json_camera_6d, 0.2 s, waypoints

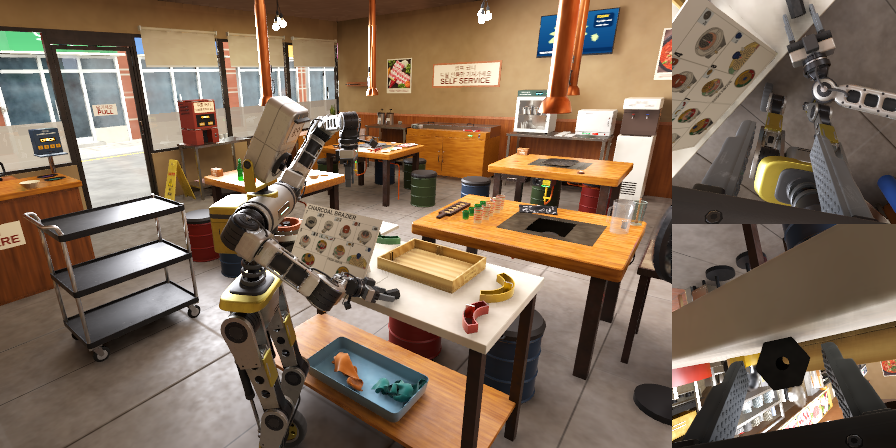R 192 268 1577, 85 26 45, -37 -29 88, 60. L 49 -148 1470, 3 95 32, -19 32 -93, 46. Base. Camera 798, -3 -94 -33
{"right": {"position": [0.192, 0.268, 1.577], "rotation": [-0.364, 0.919, 0.151, -0.373, -0.293, 0.880], "gripper": 0.060}, "left": {"position": [0.049, -0.148, 1.470], "rotation": [0.982, 0.030, -0.188, -0.187, 0.324, -0.927], "gripper": 0.046}, "base": [0.000, 0.000, 0.000]}

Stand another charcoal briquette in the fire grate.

{"right": {"position": [0.192, 0.270, 1.578], "rotation": [-0.365, 0.919, 0.151, -0.373, -0.293, 0.880], "gripper": 0.060}, "left": {"position": [0.049, -0.148, 1.470], "rotation": [0.982, 0.030, -0.188, -0.187, 0.324, -0.927], "gripper": 0.046}, "base": [0.000, 0.000, 0.000]}
